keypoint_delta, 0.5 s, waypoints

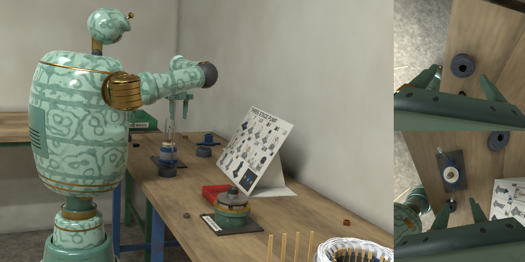R -60 342 1921, 1 100 1, 92 -1 39, 45. L -358 476 2347, 0 100 0, 94 0 34, 100. Base. Camera 1412, 1 20 98, 100 -5 0

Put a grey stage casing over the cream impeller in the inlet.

R622502344500499493497500499 L500510499500499503500500503 B500500500
